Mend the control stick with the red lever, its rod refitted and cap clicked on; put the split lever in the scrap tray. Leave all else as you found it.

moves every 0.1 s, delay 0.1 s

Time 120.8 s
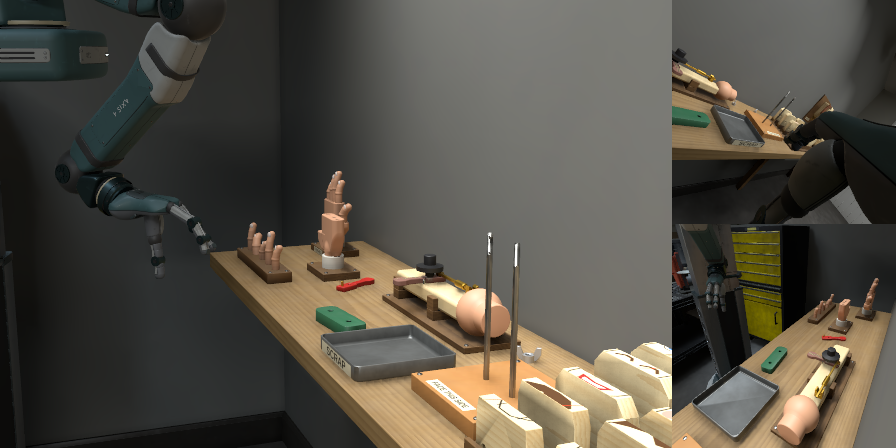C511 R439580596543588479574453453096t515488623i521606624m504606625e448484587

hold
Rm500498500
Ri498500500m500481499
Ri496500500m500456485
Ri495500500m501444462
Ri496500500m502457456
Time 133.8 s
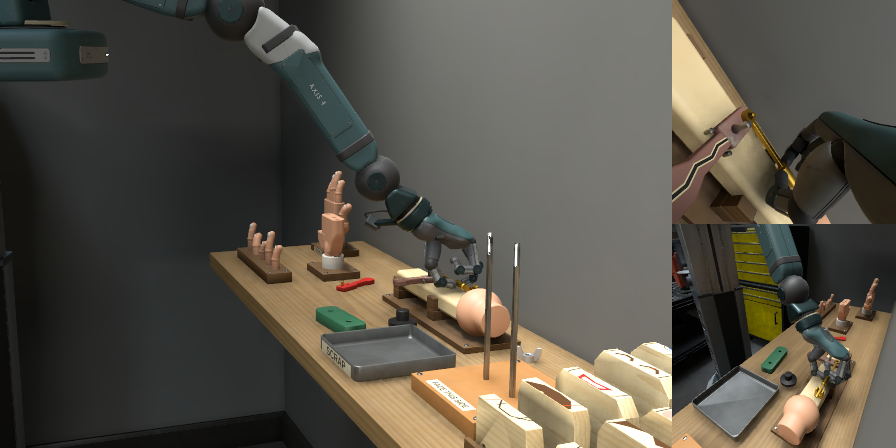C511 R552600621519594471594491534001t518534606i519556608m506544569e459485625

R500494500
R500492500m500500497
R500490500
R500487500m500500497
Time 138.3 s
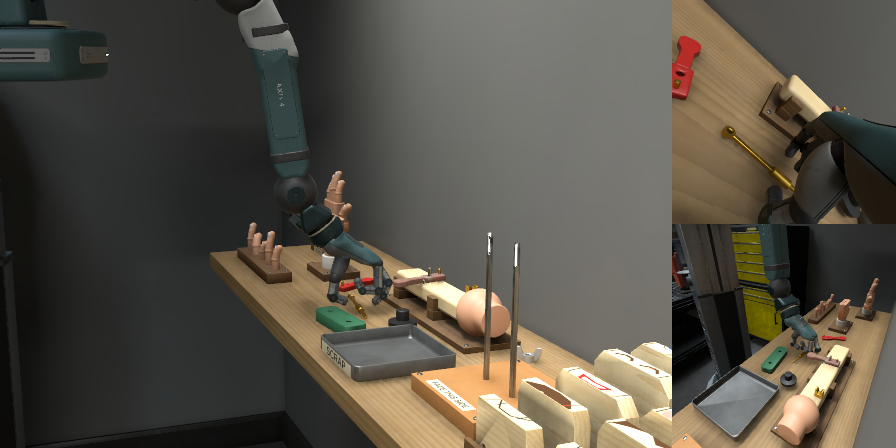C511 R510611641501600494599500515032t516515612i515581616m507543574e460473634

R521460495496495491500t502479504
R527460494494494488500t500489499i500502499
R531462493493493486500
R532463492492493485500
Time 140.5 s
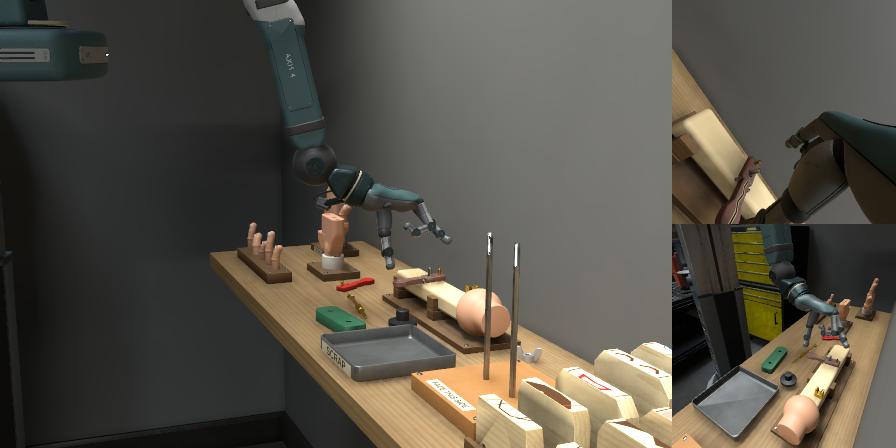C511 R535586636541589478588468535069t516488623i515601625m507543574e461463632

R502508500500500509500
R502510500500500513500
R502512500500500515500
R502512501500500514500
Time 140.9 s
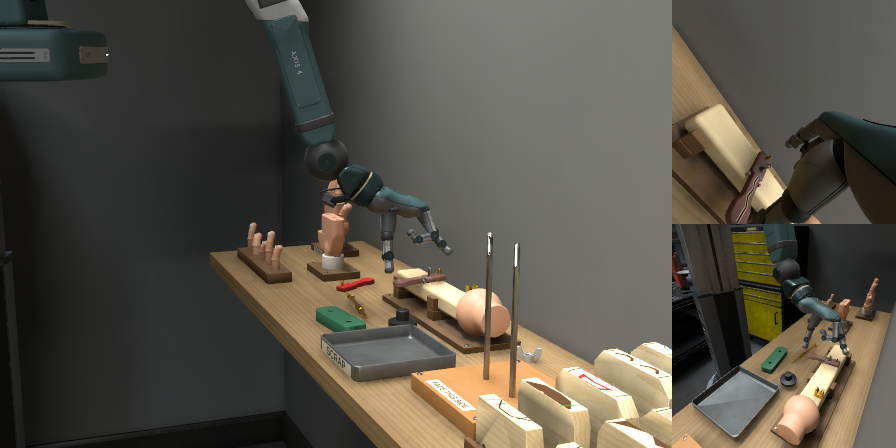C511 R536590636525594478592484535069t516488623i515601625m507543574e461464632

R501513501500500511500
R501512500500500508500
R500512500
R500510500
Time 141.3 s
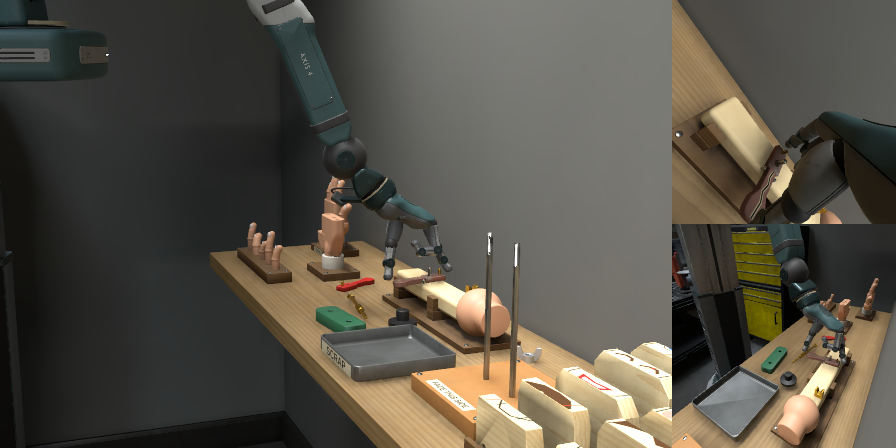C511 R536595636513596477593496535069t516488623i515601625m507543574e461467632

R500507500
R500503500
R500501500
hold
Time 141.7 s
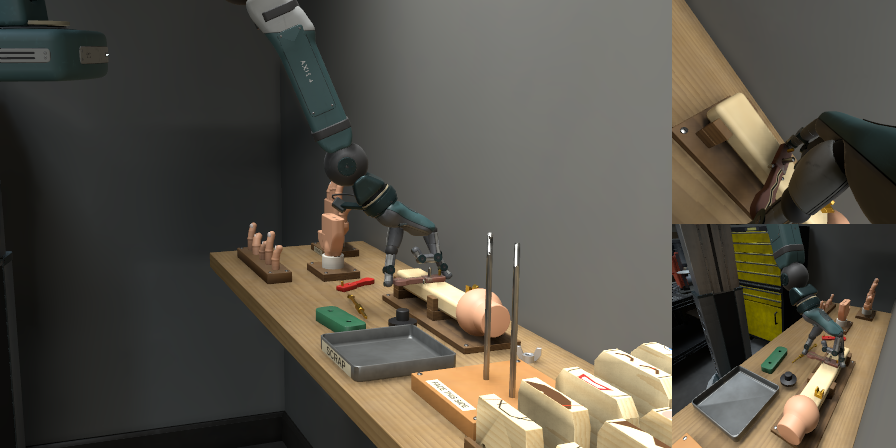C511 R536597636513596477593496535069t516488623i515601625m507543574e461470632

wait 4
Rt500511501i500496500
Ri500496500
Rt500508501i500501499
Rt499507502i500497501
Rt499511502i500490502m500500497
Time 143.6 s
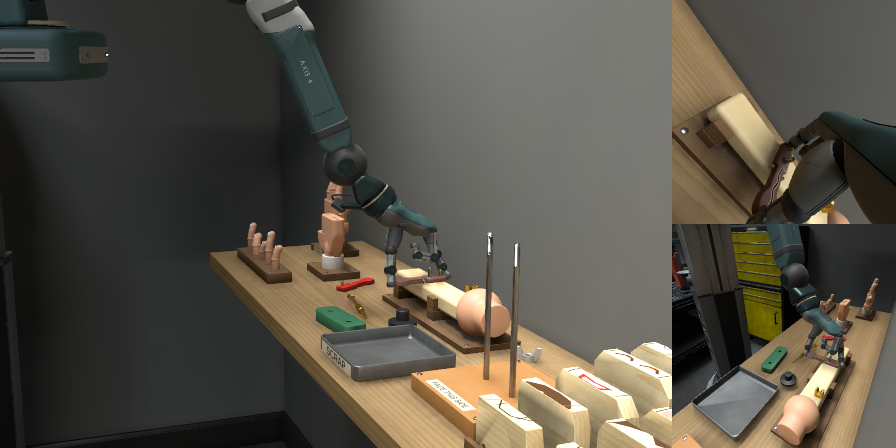C511 R535597636514596477593495535063t515494624i515600626m507544566e461470632

R500496499
R500494499500500499500
R499492500i501485503m500501499
R499490500
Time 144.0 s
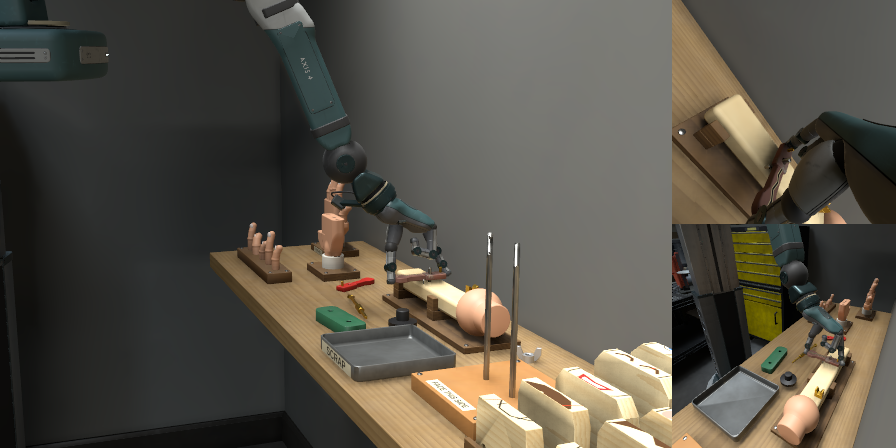C511 R535595636514596477593494535063t515494624i515599626m507544563e461467632

R500489500
R500488499
R500488500
R500492500
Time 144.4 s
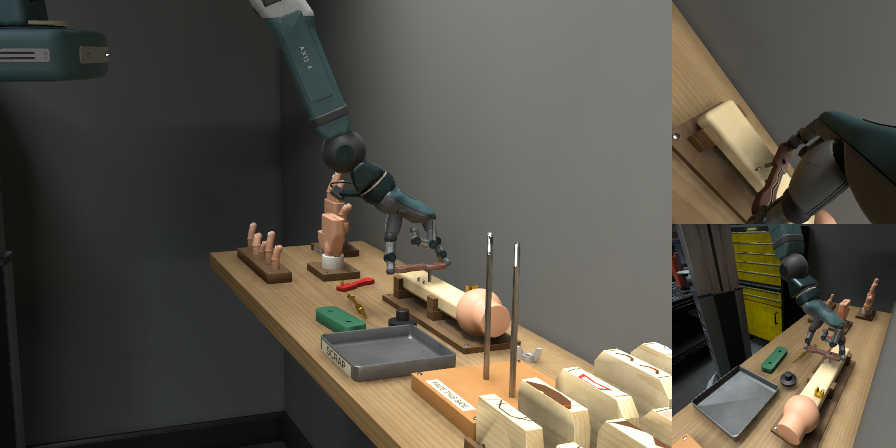C511 R535591636514596477593494535063t515494624i515599626m507545563e461464632

hold
hold
hold
R499494496500501499500
R496490490500502497500
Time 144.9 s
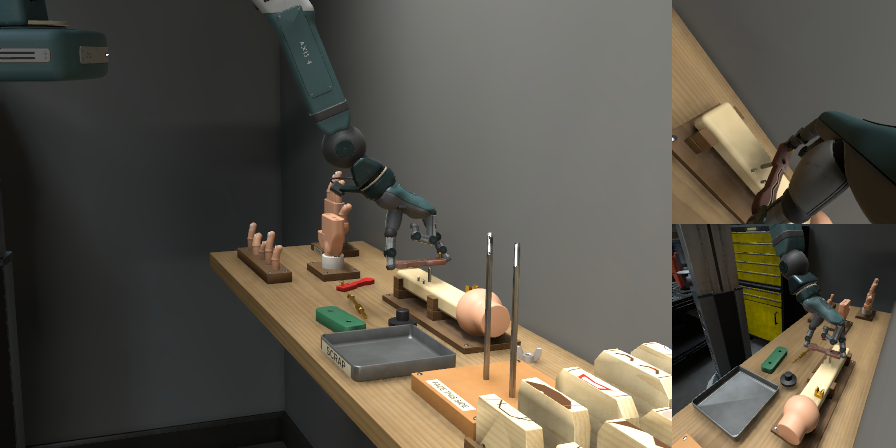C511 R535590636514596477593494535063t515494624i515599626m507545563e461462632

R491493475500505492500
R485502460500508487500
R482509451500509486500
R481514448499510488500
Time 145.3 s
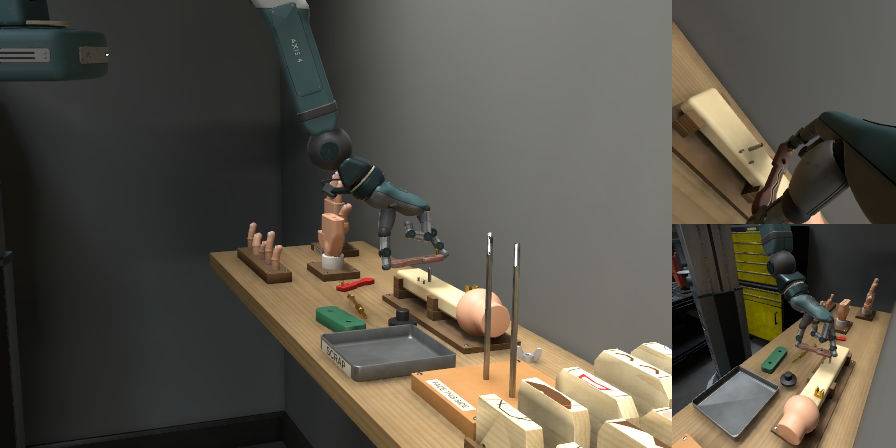C511 R532587626523594477594484529063t515494624i516599626m507545563e461460627

R482516447500511493500
R482516446500511498500
R484515446501511504500
R484515446502511509500
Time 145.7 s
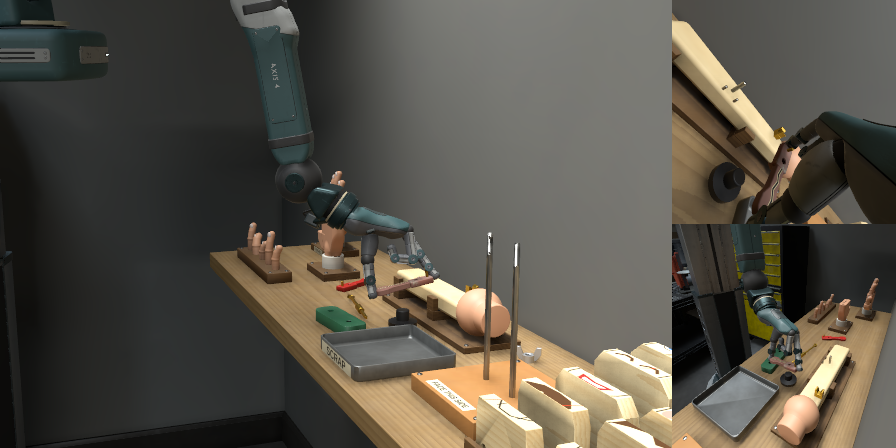C511 R526593605530592473595474515063t515494624i516599626m507545563e460467615

R485515447504511512500
R486517451505510514500
R490520464504507511500
R494521480502504507500
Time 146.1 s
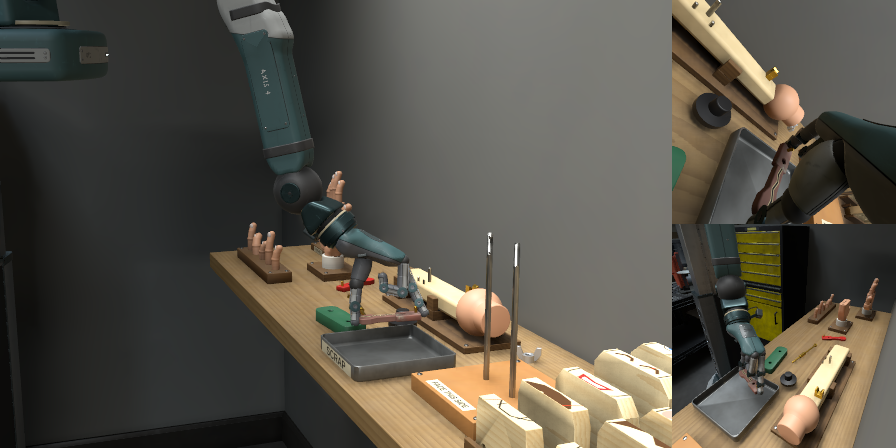C511 R519601581508596475600491497063t515494624i516599626m507545563e456471601

R497520491t502517502
R499517497t501513502i500489502
R500511499t500504501i500496501
R500505500t499499500i500501500
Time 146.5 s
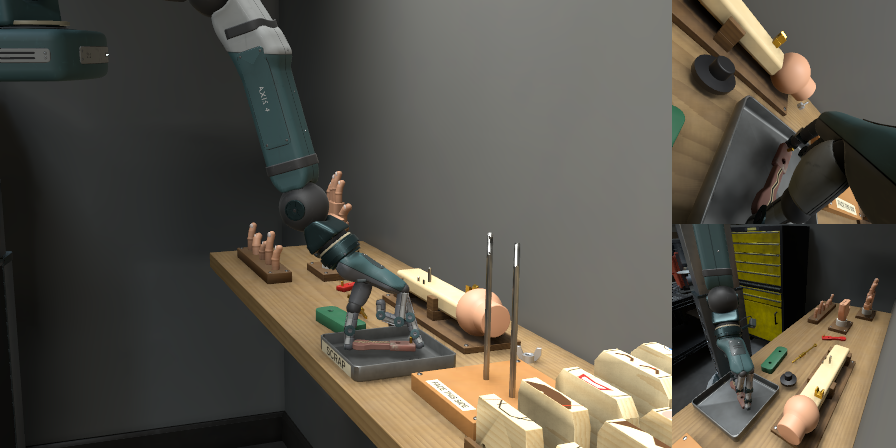C511 R518609578503597476600495495063t516494624i515599626m507545563e455477600

Rt499496500i500505499
Rt500495499
Rt500494499i500505499m500499505
Rm500498507
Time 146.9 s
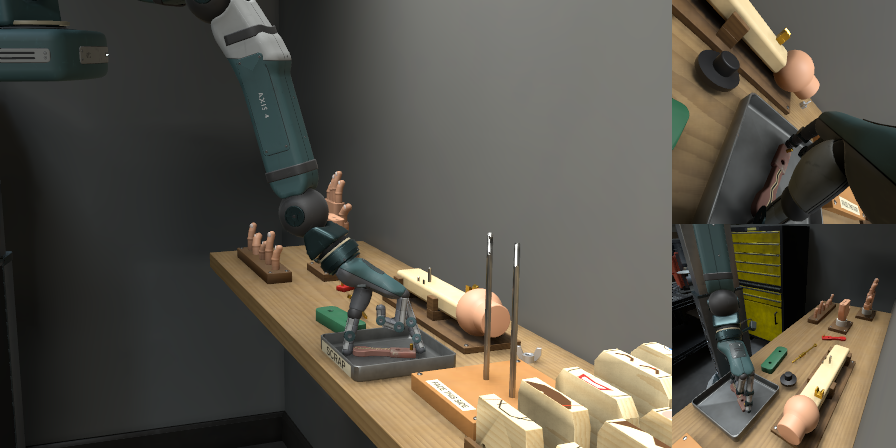C511 R518610578504597476600495495068t515490624i515602625m507545563e455478600

Rm500498508
R500499500t500501500m500500506
R500493500m500501505
R500485501t500502501
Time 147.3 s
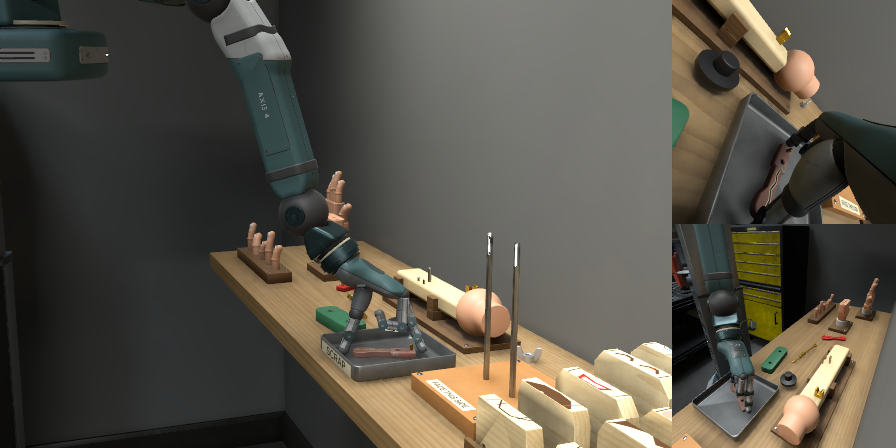C511 R518610578504597476600495495072t515486622i515604624m507542571e455478600

R498476508500500499500
R494473517501499499500
R489480532501497497500
R485490545502496495500
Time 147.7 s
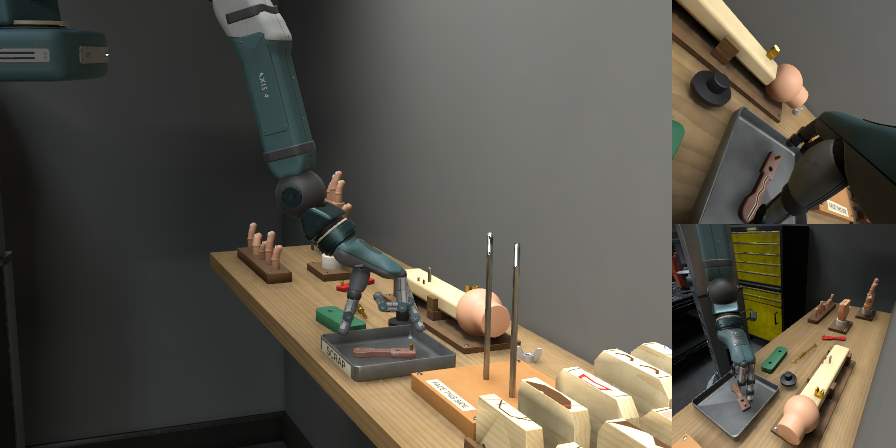C511 R517601581505597476600494496070t515488623i515604624m507544574e456468601

R483497553503495495500
R483500554503495495500
R483501554503494495500
R482502554504494496500
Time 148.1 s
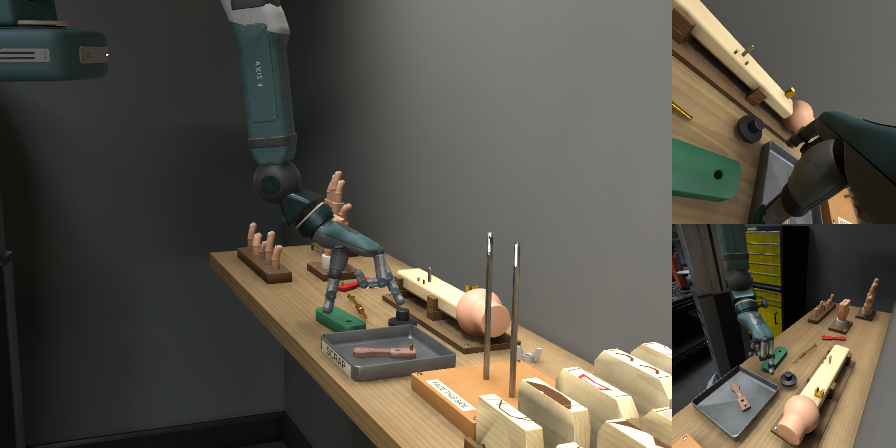C511 R510599601513597480599487502070t515488623i515604624m507544574e459464611

R483502554505494498500
R484501554505493500500
R484501554504492502500
R484501554504492504500
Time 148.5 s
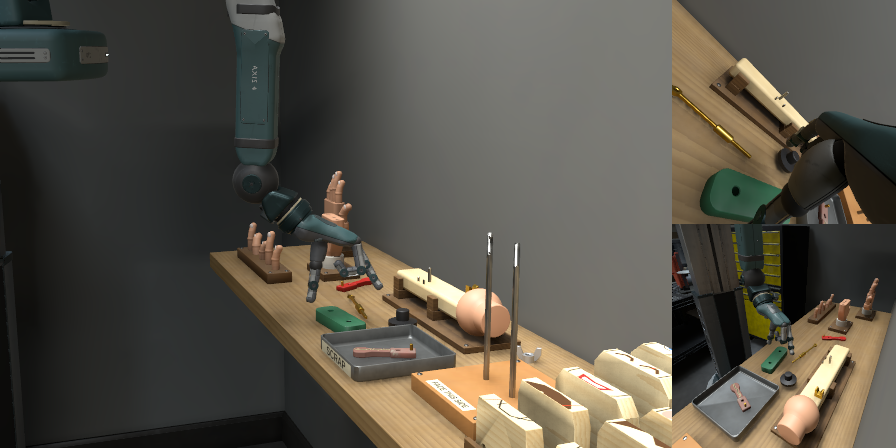C511 R501599626518598488598483512070t515488623i515604624m507544574e461464627

R484501555504492507500
R485500555504492509500
R485500555503492512500
R486500555502492515500
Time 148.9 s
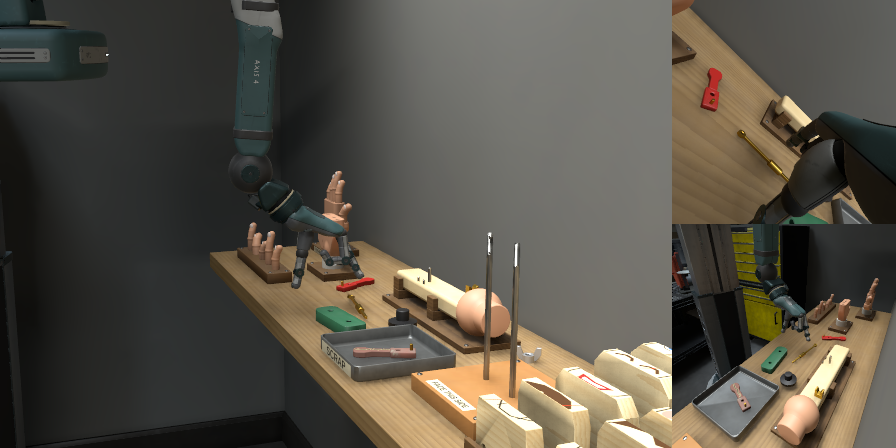C511 R495600645511599494597491521070t515488623i515604624m507544574e460462638

R486501555500492517500
R487501552499492517500
R490500542498494514500
R492500531498496511500
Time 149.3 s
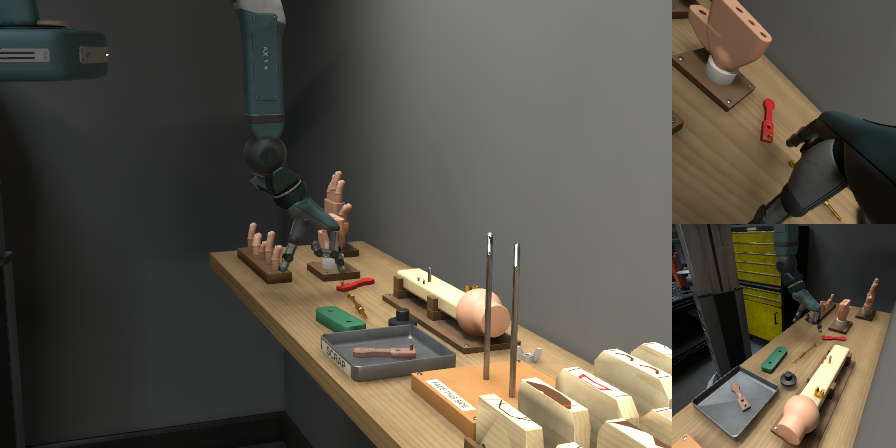C511 R488600667489599494594513532070t515488623i515604624m507544574e457457653

R495500517499498506500
hold
hold
hold
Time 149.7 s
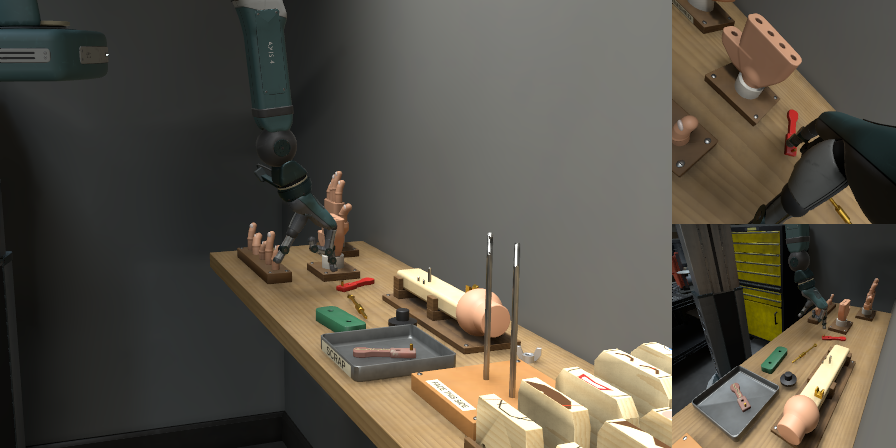C511 R485600675479597492591523535070t515488623i515604624m507544574e455456659

R501506501
R501513502
R501518501
R501518499
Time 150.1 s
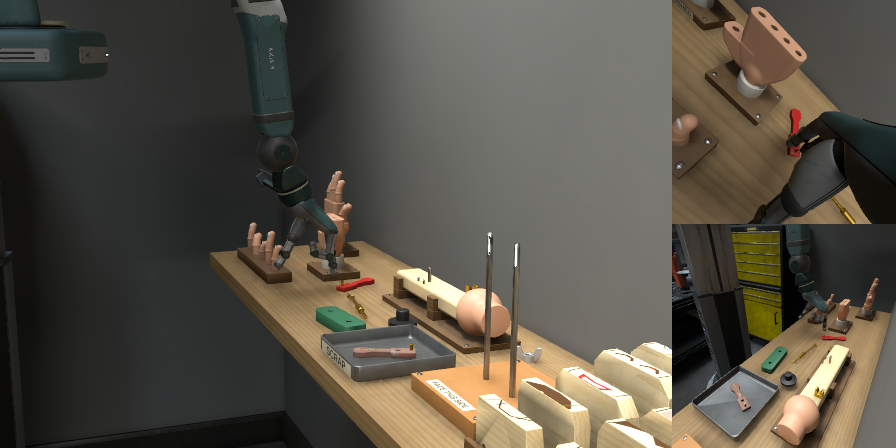C511 R485604675479597492591523536070t515488623i515604624m507544574e455459659

R505512494500502499500
R511504488500503499500
R515500485500504500500
R517499486500504500500
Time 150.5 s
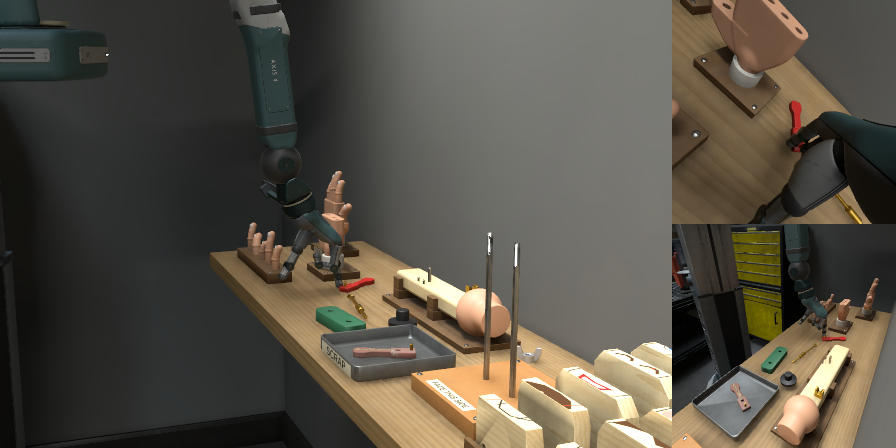C511 R488608672479597492592522533070t515488623i515604624m507544574e456464657

R518500488500504500500
R519500490500503500500
R520500492500503500500
R521500494
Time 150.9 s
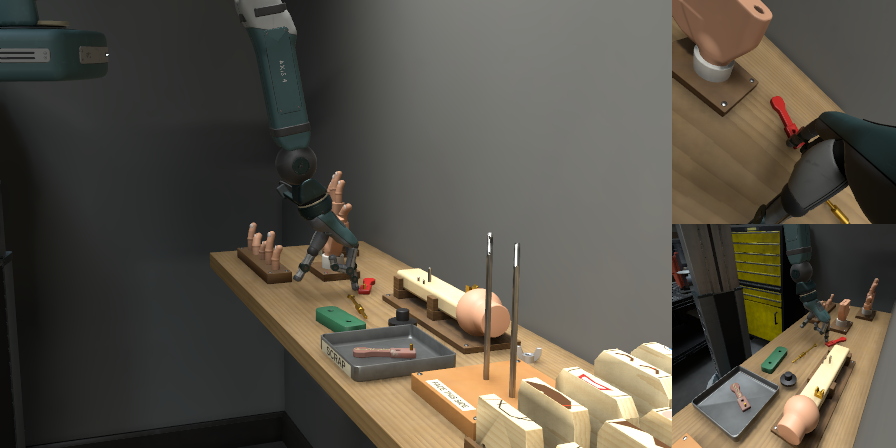C511 R496608668478597494593523528070t515488623i515604624m507544574e457465653

R522500497500502500500
R522499499
R521499502
R521500504
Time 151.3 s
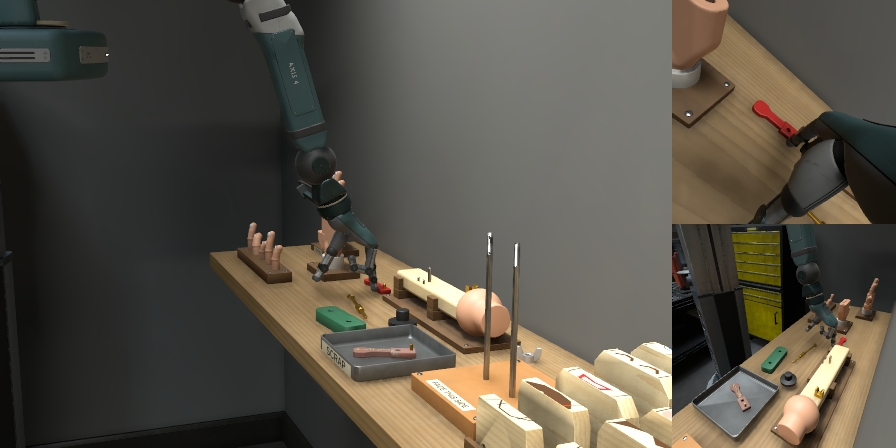C511 R505607667478597494594523526070t515488623i515604624m507544574e458468651

R520500506
R520500508
R518500511500499499500
R517500513500498499500
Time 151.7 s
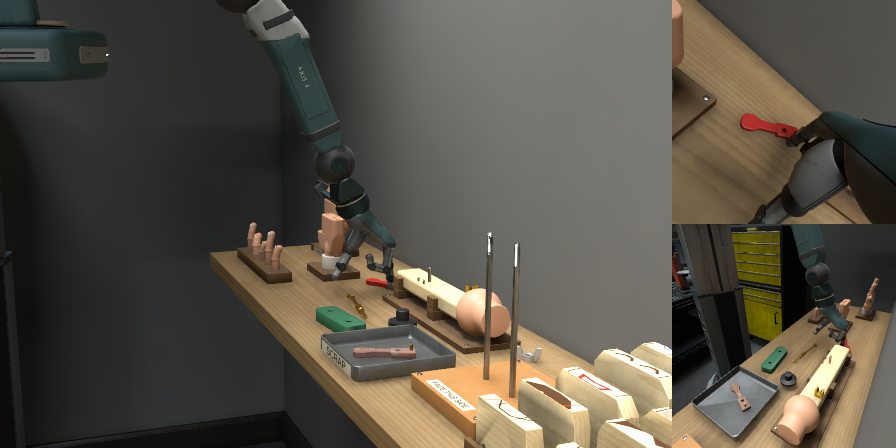C511 R513608671478597494594523526070t515488623i515604624m507544574e457472651

R515500515500498500500
R514500517500498500500
R511499518500497500500
R509499519500497499500
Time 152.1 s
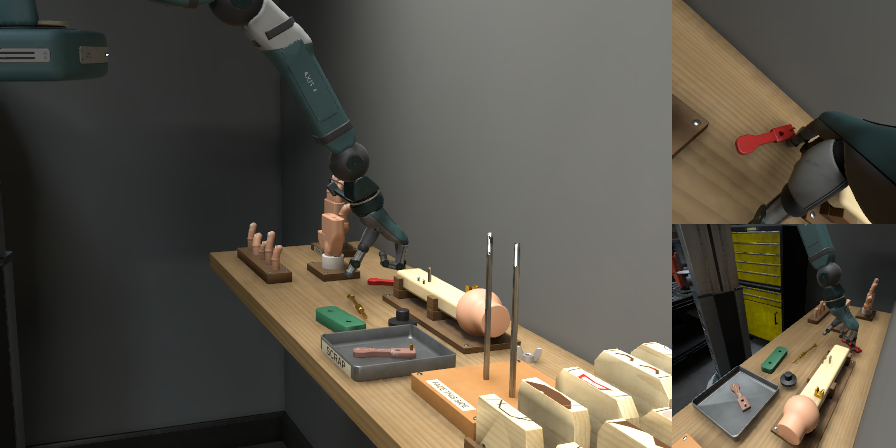C511 R520608677478597493593523529070t515488623i515604624m507544574e456478653

R507500521500497499500
R504500522500497500500
R501500522500496500500
R499500521500496500500
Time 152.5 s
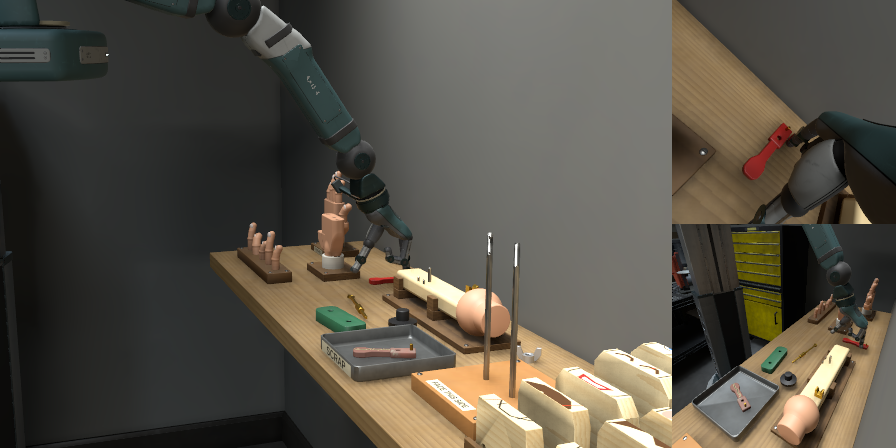C511 R522607686479597492591523533070t515488623i515604624m507544574e454482656

R496500520500496500500
R495500517500497500500
R497497510
R500494502
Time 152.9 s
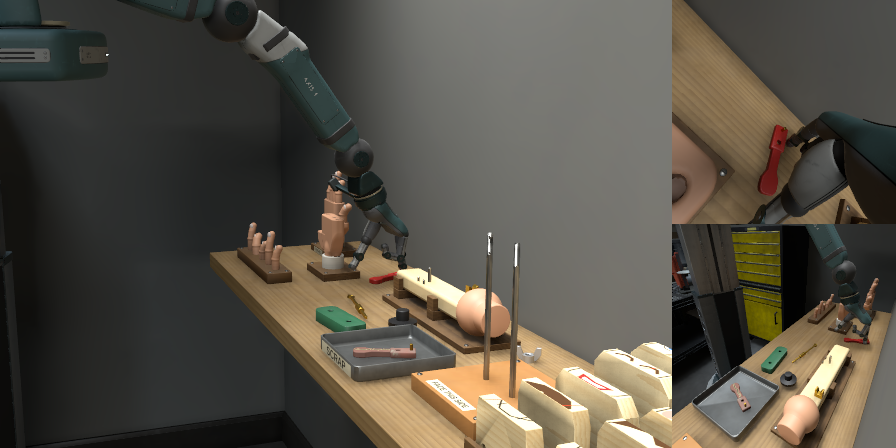C511 R520607693479597491590523538070t515488623i515604624m507544574e452484660

R501489499500500499500
R501486499501499498500
R500487501501497493500
R500490502501494489500
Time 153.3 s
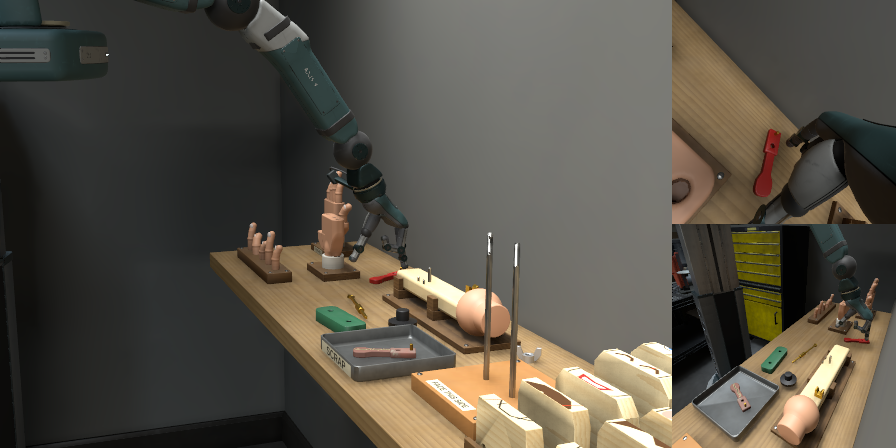C511 R521603693482598491590520539070t515488623i515604624m507544574e453479661

R499494503501491486500
R499497503501491484500
R500499503501491483500
R500500503500491483500
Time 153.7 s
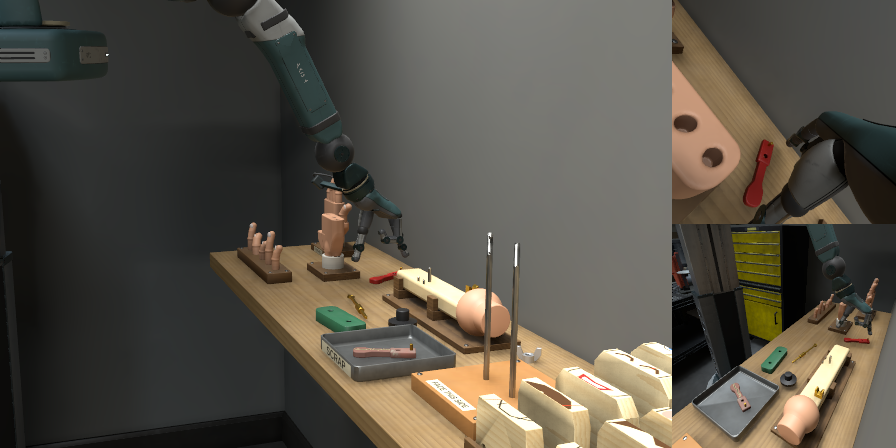C511 R522601695507599493586498551070t515488623i515604624m507544574e453473662

R499501503500492483500
R499501503500492483500
R499501503499493483500
R500501503499493484500
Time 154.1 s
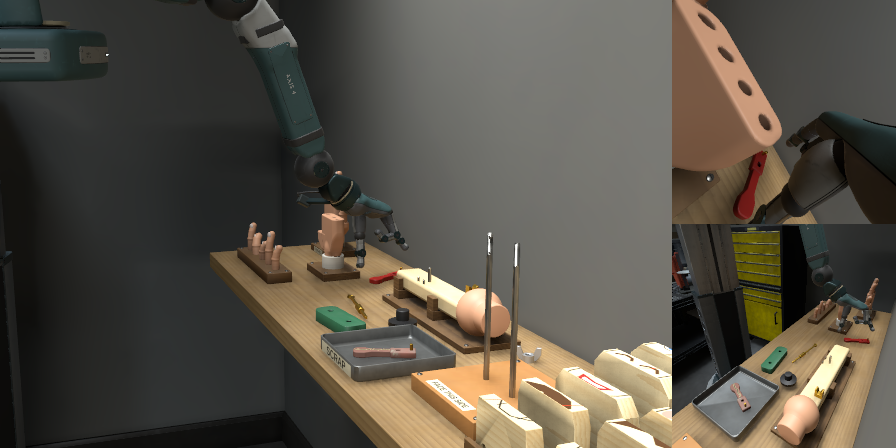C511 R522601696529596495578480560070t515488623i515604624m507544574e453475663

R499501502499495487500
R500501501499497490500
hold
hold
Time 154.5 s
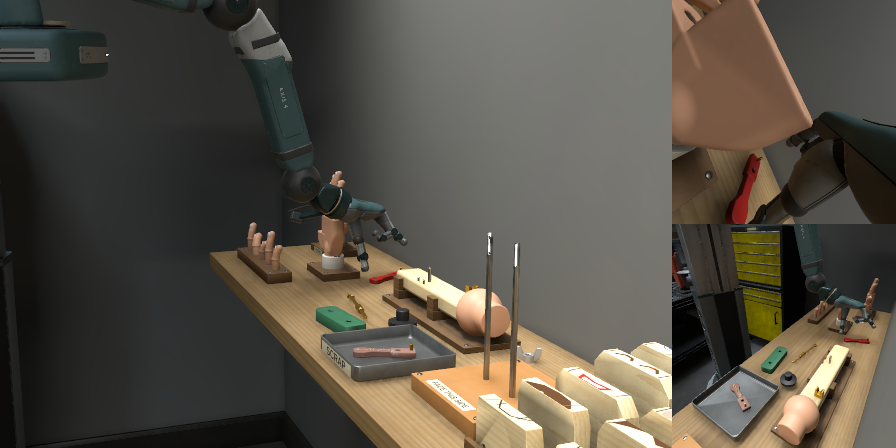C511 R523601697545589496569468565070t515488623i515604624m507544574e452479663

R500499500500500500500
hold
R500500500
R501502500499500502500
R501503501498500504500
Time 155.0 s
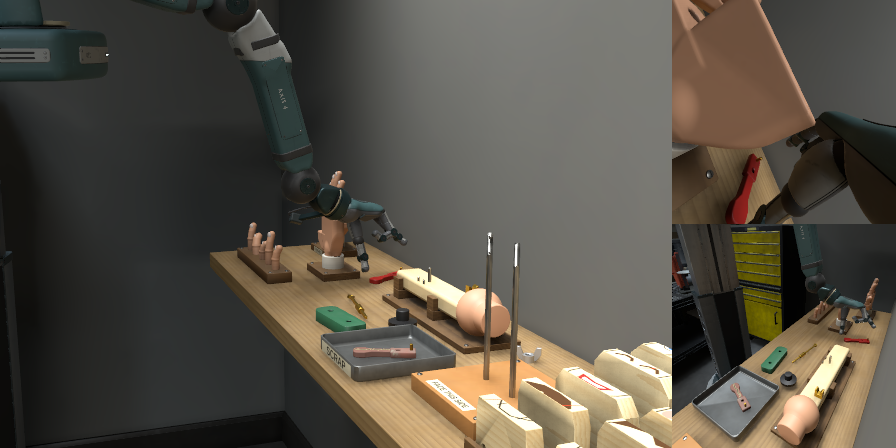C511 R523601697545589496569468565070t515488623i515604624m507544574e452480663

R503506501495499508500
R504509502492498512500
R504510502491498515500
R504510502492498515500
